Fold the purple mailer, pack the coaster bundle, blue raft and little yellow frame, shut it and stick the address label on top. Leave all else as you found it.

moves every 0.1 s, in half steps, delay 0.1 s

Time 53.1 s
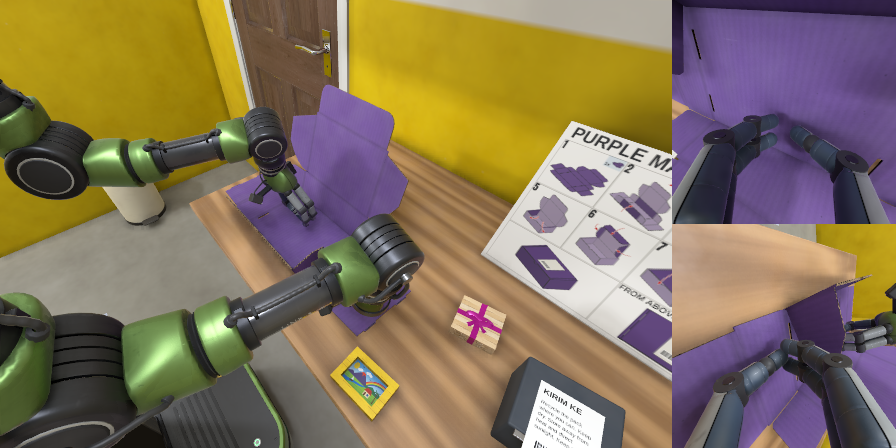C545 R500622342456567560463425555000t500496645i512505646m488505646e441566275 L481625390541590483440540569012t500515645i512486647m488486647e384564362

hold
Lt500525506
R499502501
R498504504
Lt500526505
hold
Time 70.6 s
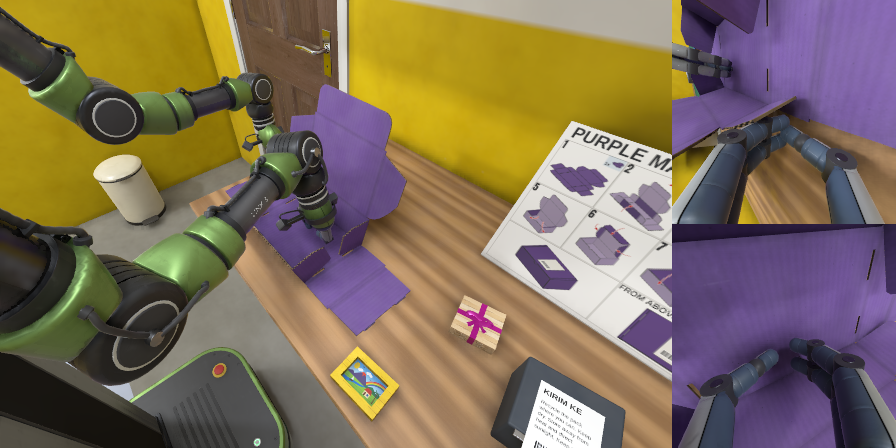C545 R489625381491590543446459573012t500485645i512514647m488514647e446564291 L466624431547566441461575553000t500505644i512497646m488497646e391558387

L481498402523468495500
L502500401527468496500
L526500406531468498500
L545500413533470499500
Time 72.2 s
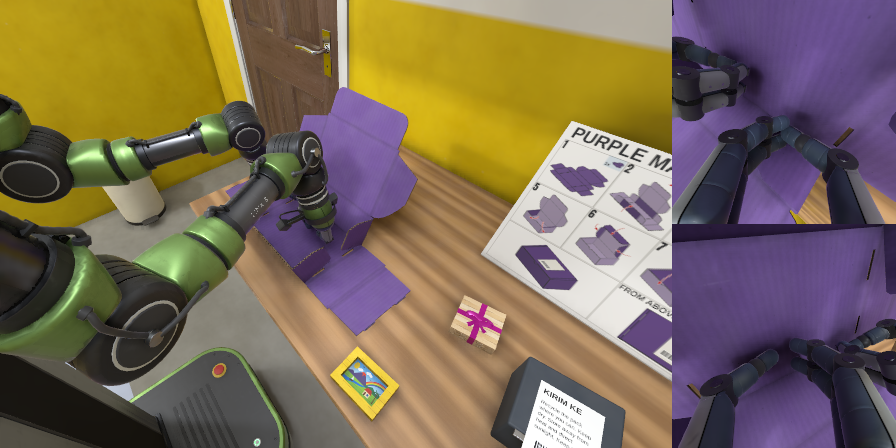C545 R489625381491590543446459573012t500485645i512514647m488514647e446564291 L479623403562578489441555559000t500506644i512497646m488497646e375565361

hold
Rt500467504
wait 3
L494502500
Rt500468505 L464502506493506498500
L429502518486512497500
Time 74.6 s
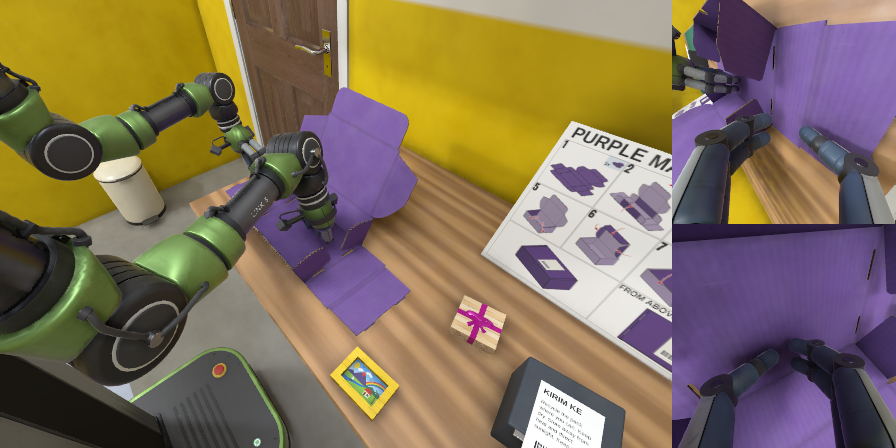C545 R489625381491590543446459573012t500485645i512514647m488514647e446564291 L449618428557563447459578548037t500529646i512475647m488475647e377564373

L399494565465516484500
L440516535
L477530508490506496500
L499534493t500499500
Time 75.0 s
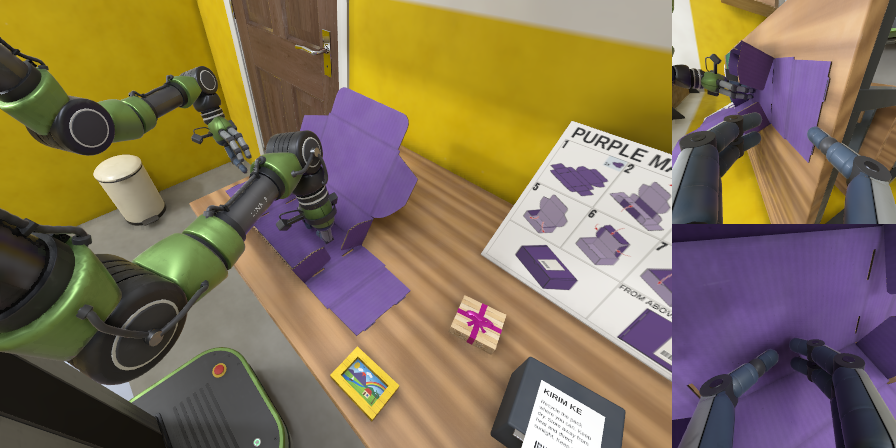C545 R489625381491590543446460574012t500485645i512514647m488514647e446564291 L435617437557547433470588536050t500535645i512468647m488467646e377561386

L506526492
hold
L503508497
hold
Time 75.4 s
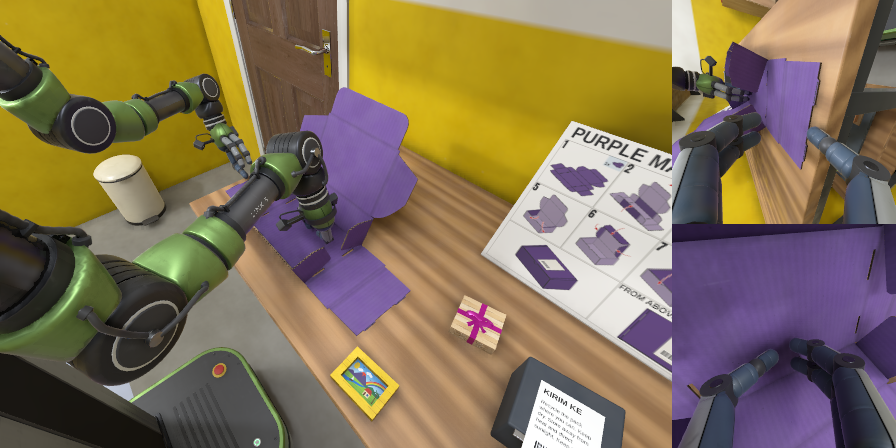C545 R489625381491590543446459573012t500485645i512514647m488514647e446564291 L435621436557547432471588536050t500534645i512467647m488467646e378560387

hold
Lt500501500
L502502496
L507502490
L515504481
L520504475t500501501
L522504474t500502501
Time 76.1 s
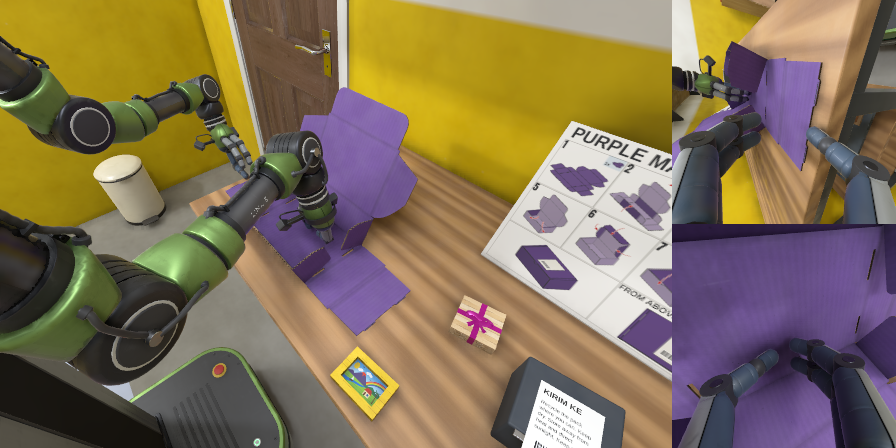C545 R489625381491590543446459573012t500485645i512514647m488514647e446564291 L436621436556547432470588536049t500533645i512467647m488467646e378561387

L516504479
L513504482
L512504483
L510502485494500497500
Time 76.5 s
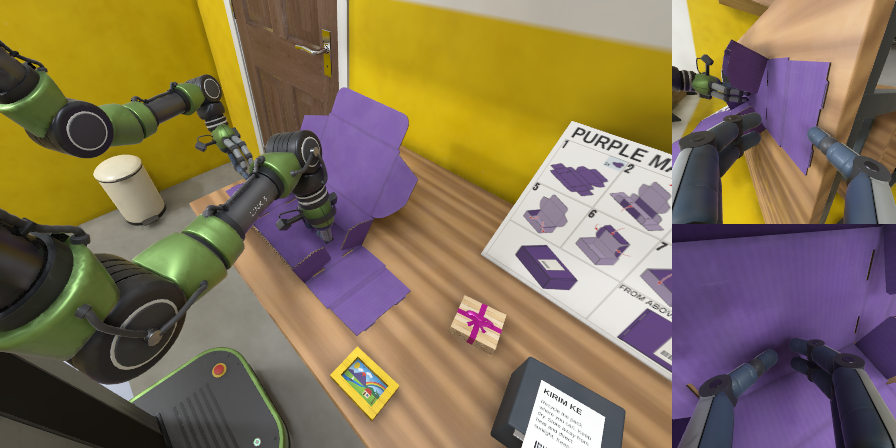C545 R488625381491590543445460573013t500484645i512514647m488514647e446564291 L437621434556548433469587538051t500535645i512467647m488467646e378561385

Rt500473505 L509500486
L509498486493500496500t500499501
L507496487492500494500t500497501
L506492489
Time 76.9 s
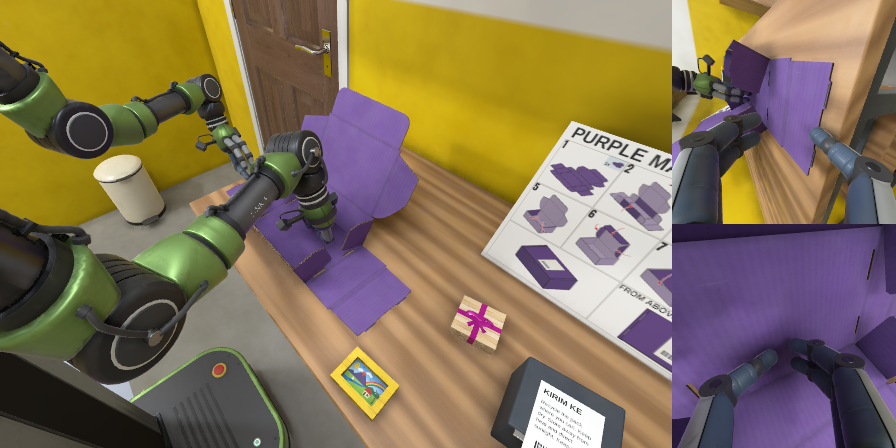C545 R489625381491590543445460574013t500484645i512514647m488514647e446564291 L437620434556548433469588537053t500538646i512467647m488467646e378561385

L506486489489502491500t500494500
Rt500474505 L507480487489502491500t500492499
L509476486488500490500t500490499
L512476483489500491500t500488499
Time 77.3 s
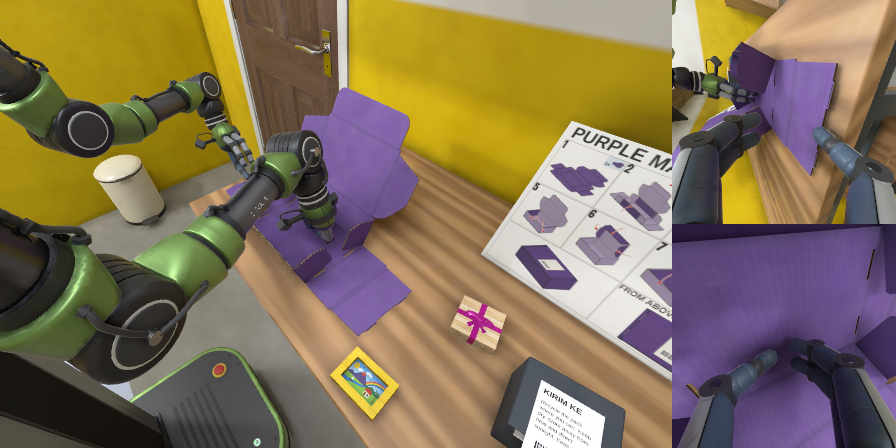C545 R489625381491590542446460574013t500484645i512514647m488514647e446564291 L437618434557544431472590534056t500541646i512467647m488467646e378561385

Rt500475505 L515478481489500491500t500488499
L515480478t500489499
L513488479t500492500
Rt500476505
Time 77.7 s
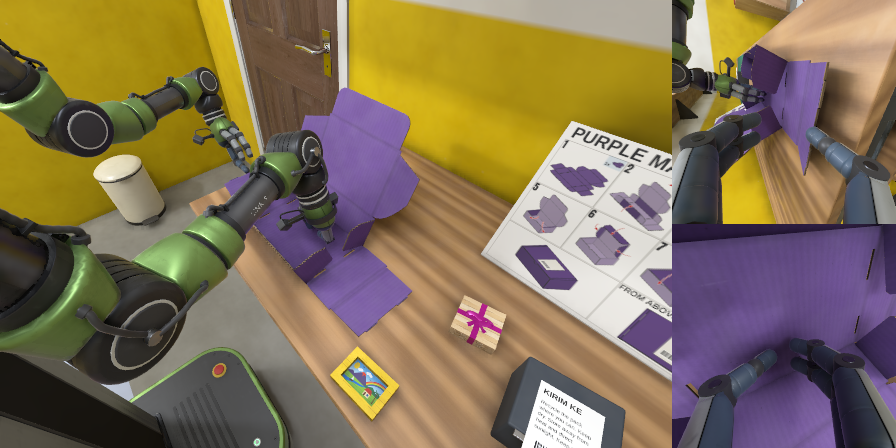C545 R489625381491590542445460574013t500484645i512514647m488514647e446564291 L438613433559540430474591531046t500531644i512467647m488467646e377561385

L509502486t500500501
Lt500504502
Rt500477506 Lt500507502
Lt500510502
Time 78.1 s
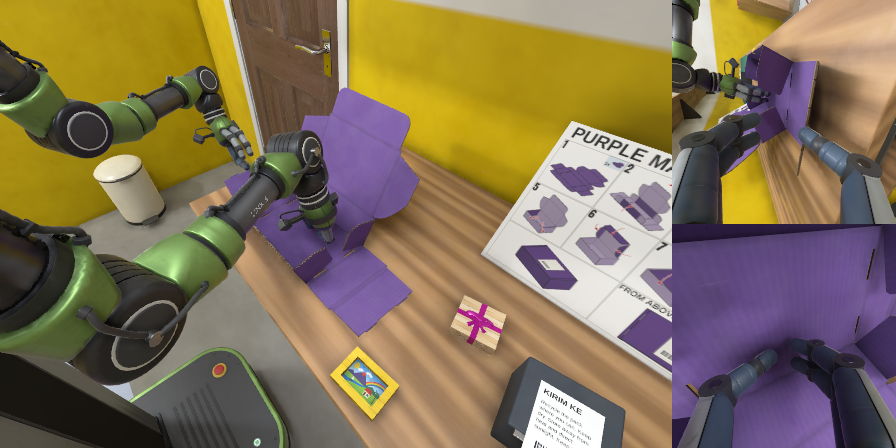C545 R489625381491590543445460574013t500484645i512514647m488514647e446564291 L439612432559539429475592530039t500524644i512467647m488467646e377561385

Lt500512503
Rt500477505 Lt500513503
Lt500512503
Lt500512502
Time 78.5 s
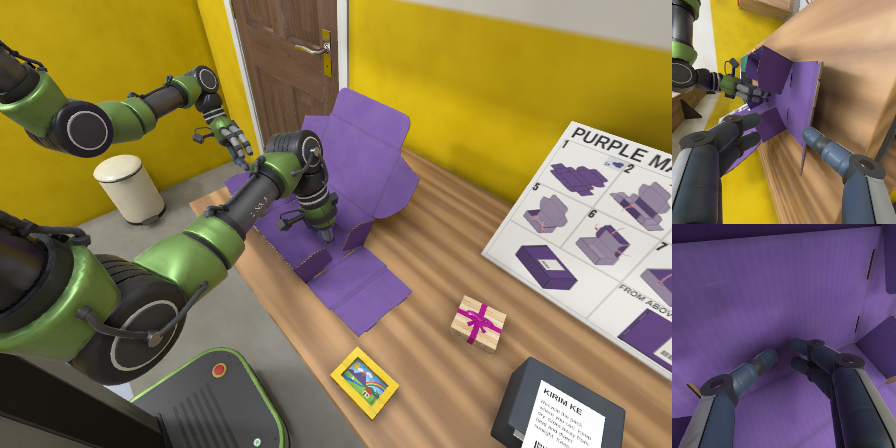C545 R489625381491590542445460574013t500484646i512514647m488514647e446564291 L439612432559539429475592530045t500529645i512467647m488467646e377561385

hold
Rt500478505 Lt500507501
hold
Lt500500501
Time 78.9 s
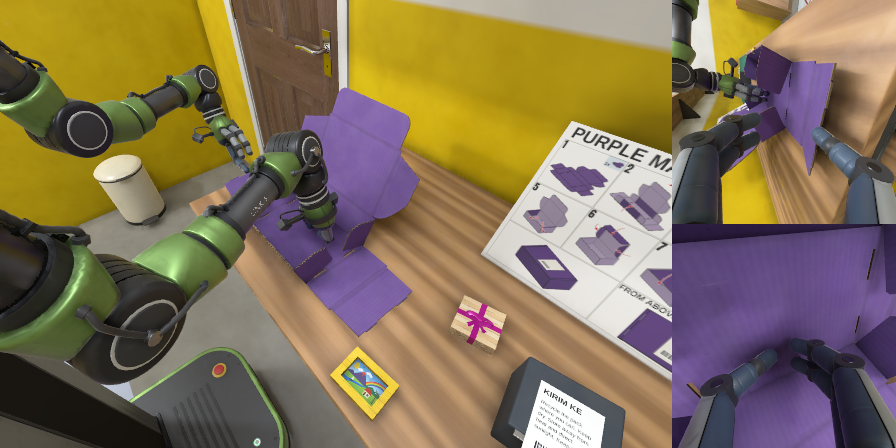C545 R489625381491590542445460574013t500484646i512514647m488514647e446564291 L438612433559540430474592531056t500540646i512467647m488467646e377561385

Lt500497501
Lt500494501
Lt500492500
Rt500478504 Lt500490500
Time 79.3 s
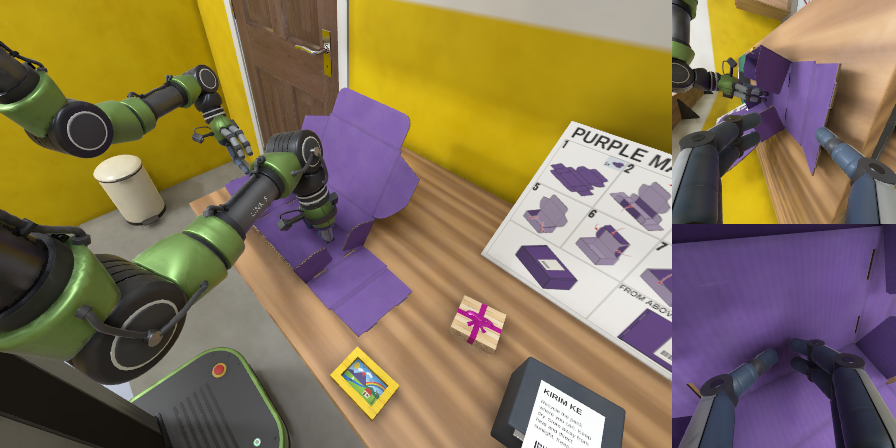C545 R489625381491590542445460574013t500484646i512514647m488514647e446564291 L438612433559541430474591531059t500543646i512467647m488467646e377561385

Lt500490500
L515502481500502500500t500492500
L521494472511502509500t500495501
L525488465522500518500
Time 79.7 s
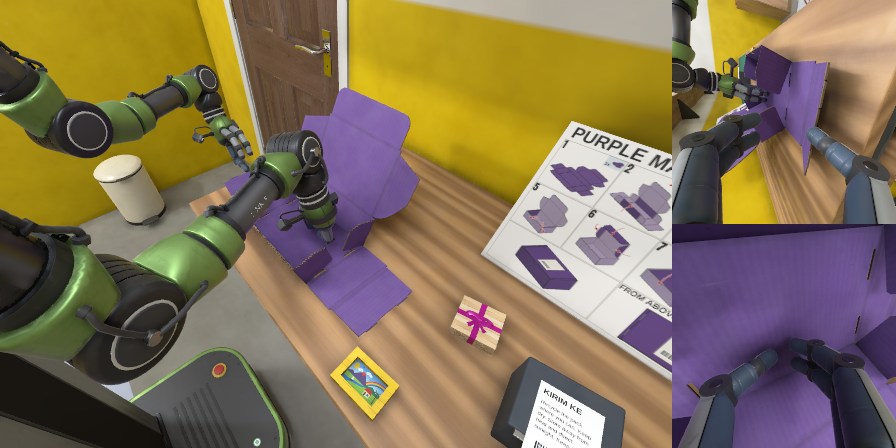C545 R489625381491590542445460574013t500484645i512514647m488514647e446564291 L438612432559541430474591531048t500532645i512467647m488467646e377561385

L529486461528500523500t500502502
L531488460530500526500t500505502
Rt500478505 L532490458532500528500t500508502
L532494458532500528500t500510502
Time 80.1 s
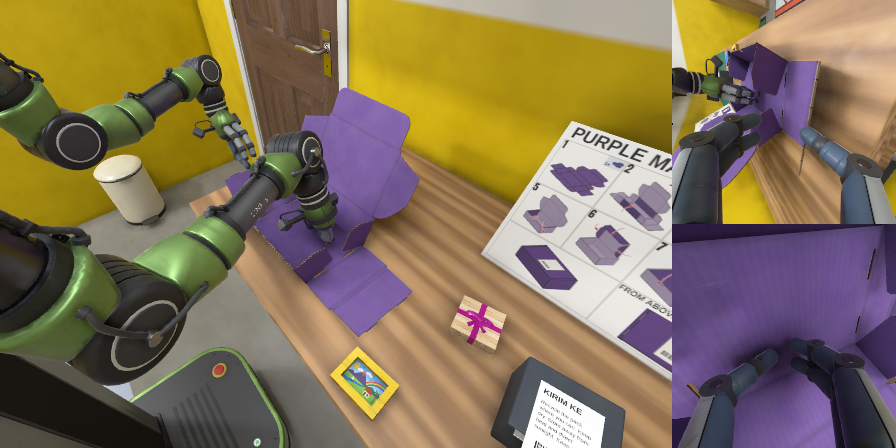C545 R489625381491590542445460574013t500484645i512514647m488514647e446564291 L442609429552558437463582545041t500526645i512467647m488467646e377563378

L534496457532500528500t500511502
L534500457530500526500t500512502
L535502456530500526500t500512502
L535506456528500523500t500512502
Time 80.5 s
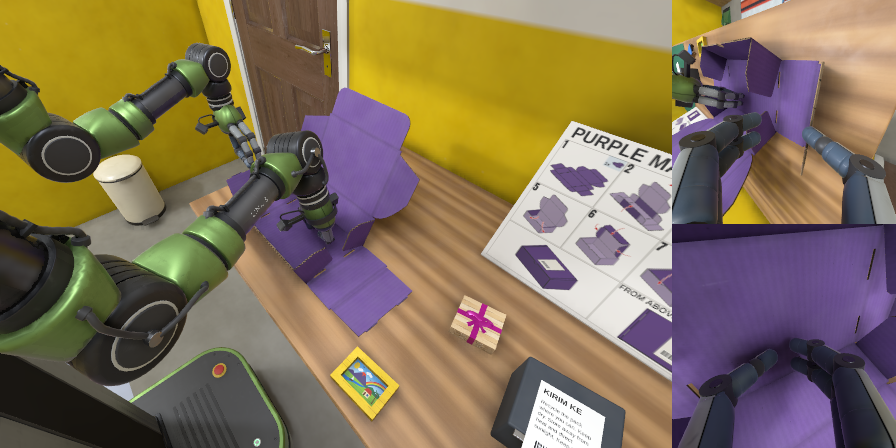C545 R489625381491590543445460574013t500484645i512514647m488514647e446564291 L446607424542576451451564559045t500529645i512467647m488467646e378564372

L535510456521500519500t500511502
L534514457515500513500
L534518457510500510500t500509502
L532522458506500506500
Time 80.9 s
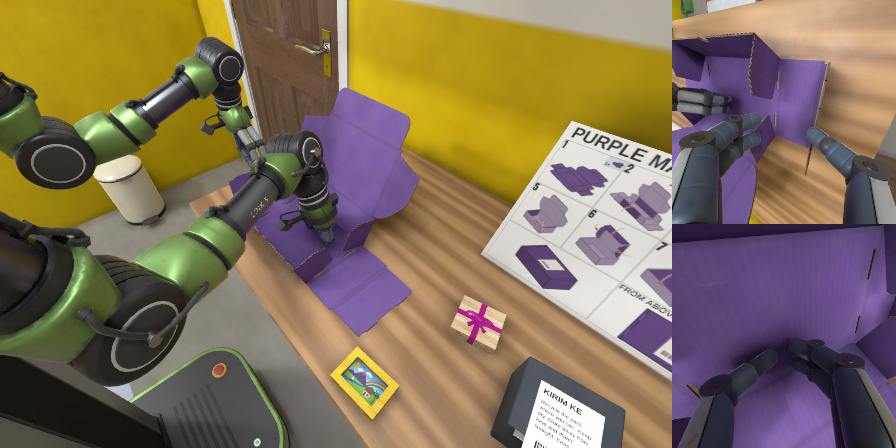C545 R489625381491590543445460574013t500484645i512514647m488514647e446564291 L451606418531588463444548567049t500534645i512467647m488467646e379564368

Rt500478506 L529526461504500504500
L522524468
Lt500513501
L504516490t500514501
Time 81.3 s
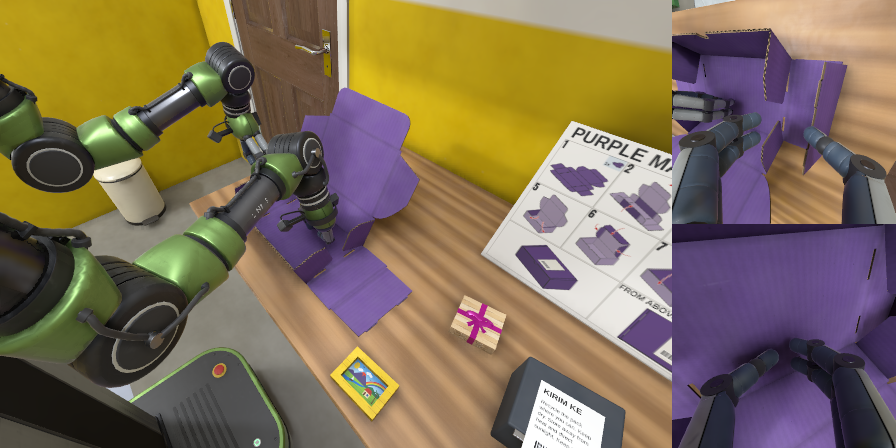C545 R489625381491590543446460574011t500486645i512514647m488514647e446564291 L456607412528590467442543570046t500530645i512467647m488467646e380565367

Rt500476505 Lt500514501
Rt500475505 Lt500515501
hold
Rt500472504i500503500m500504500 L494510503497500500500t500503501i500504500m500504500
Rt500461502i500512500m500512500 L487500512494500497500t500490501i500512500m500511500
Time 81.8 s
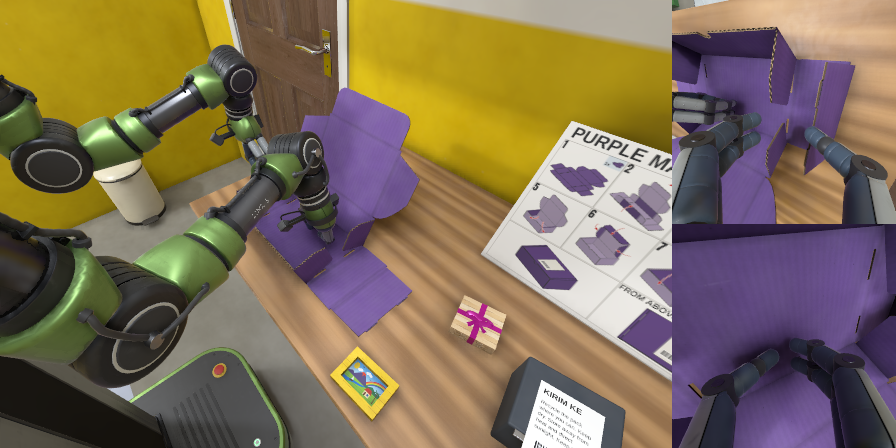C545 R489625381491590543446460574011t500486646i512514647m488514647e446564291 L457608411528590467443543570047t500532645i512467647m488467646e380565367

R494522497t500450498i500520500m500520500 L475490526487500493500t500489500m500511500
R496502496t500443496i500523500m500523500 L459480544478500482500t500490500i500511500m500511500
R499482490 L449476559468500472500i500505500m500504500
R500472486t500453496 L439492572458500465500i500504500m500504500
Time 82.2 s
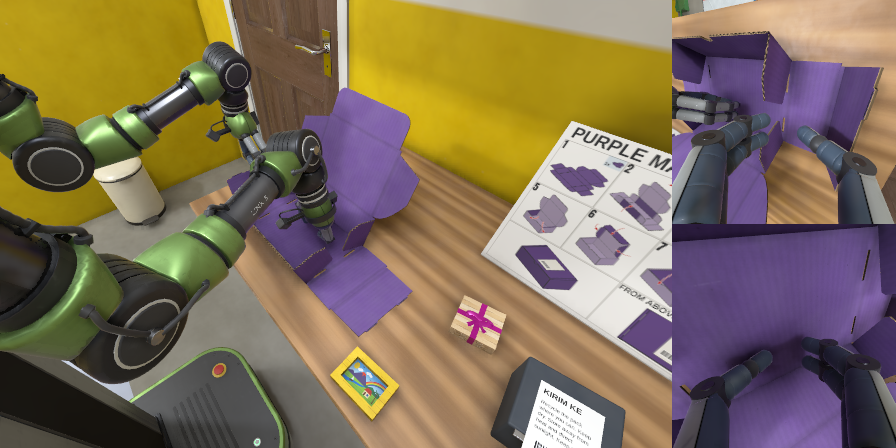C545 R488624382491590543445459573039t500474644i512531647m488530647e446564291 L453606414531587462444549567027t500522646i512478647m488477646e379565368

R500468486501502504500t500465496 L433512577453500459500t500496499i500502499m500502500
R503458489508514523500t500481496 L433536577452500458500t500491497i500506498m500506498
R506442492517530544500t500505501i500501500 L436556572453500459500t500498500i500502500m500501500
R507440490524544566500t500524504 L446568557457500464500t500502501i500500501m500501501
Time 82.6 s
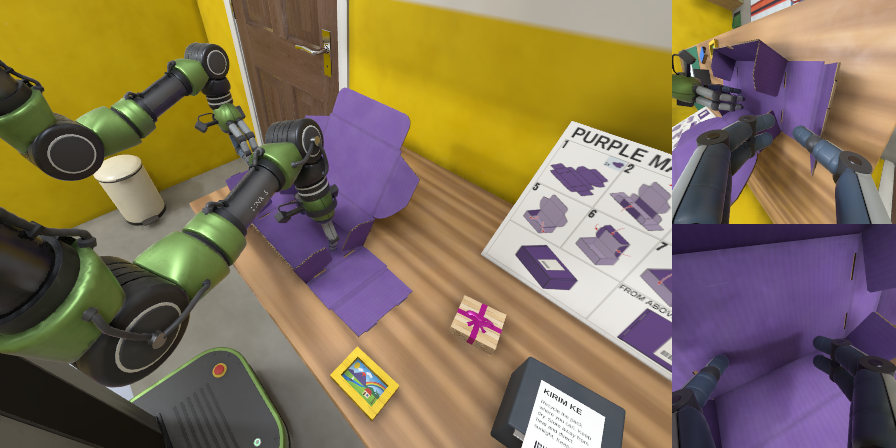C545 R489619381489590543448458574094t500429642i512540647m488540647e446564290 L444606426547567442457574551018t500517645i512482646m488481646e377564374

R509448486529552580500t500528504 L461574540464500468500m500499501
R510458482532558586500t500521502 L480570516475498477500
R512466480532560588500 L494560500483498485500
R513470476532560591500 L503540492t500501500
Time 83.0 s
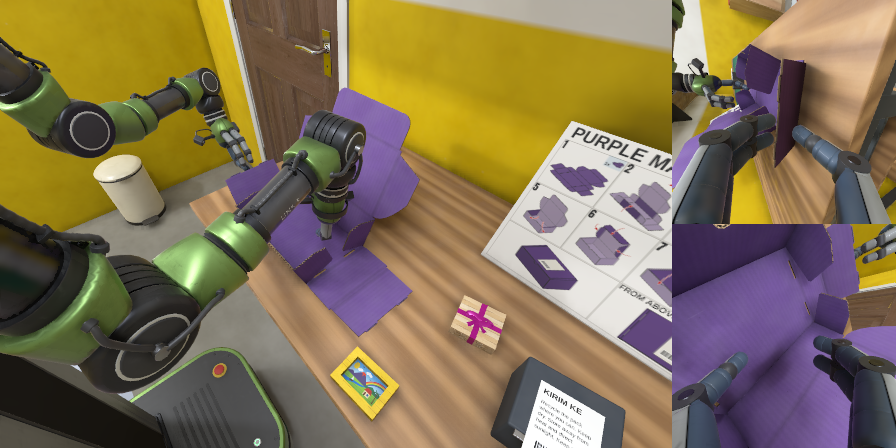C545 R490609380471574561490434575069t500454645i512540647m488540647e450564289 L437617434558542430474591532019t500518646i512482647m488482647e377561386

R513472473532558591500t500502500
R515476469530558593500 L500508494
R518478466530556593500
R519484462530554596500
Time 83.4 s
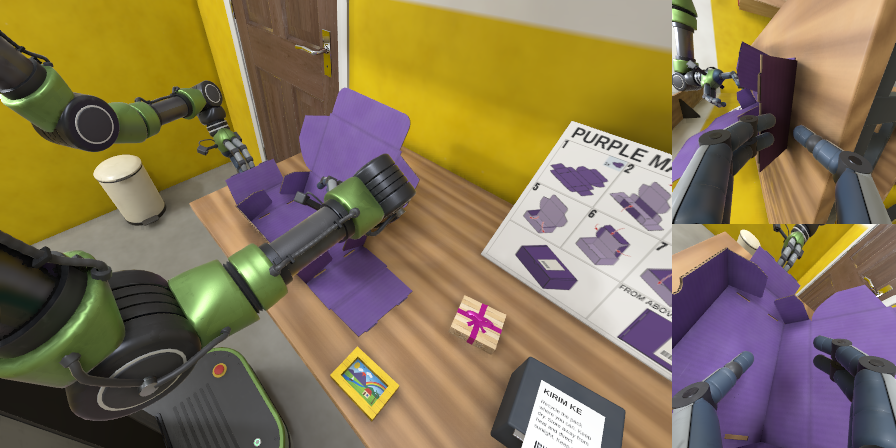C545 R492604377465544582548433557065t500458645i512540647m488540647e451564284 L438621433559537429476593529020t500519646i512482647m488482646e378560388

R521490461530552596500
R521504461530548596500
R518518467527544590500
R512528475520532564500
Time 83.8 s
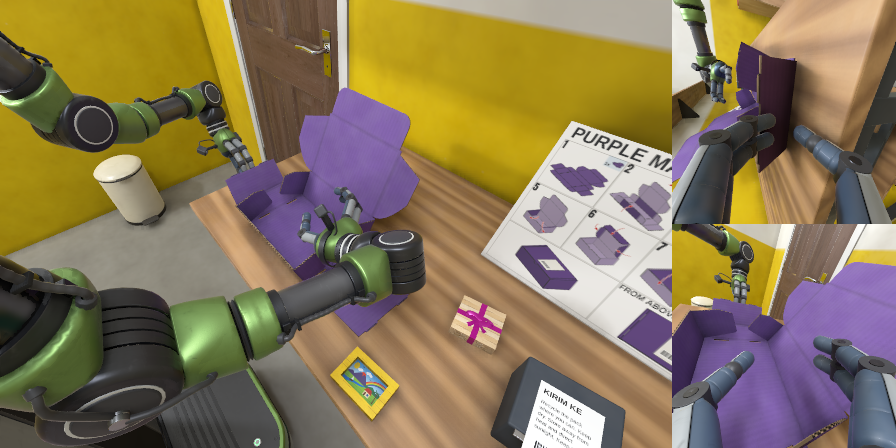C545 R495601371477514596589464527065t500458645i512540647m488540647e450565279 L438622433559538429476593529020t500519646i512482647m488482646e378560388

R506530486
R502522493
hold
hold
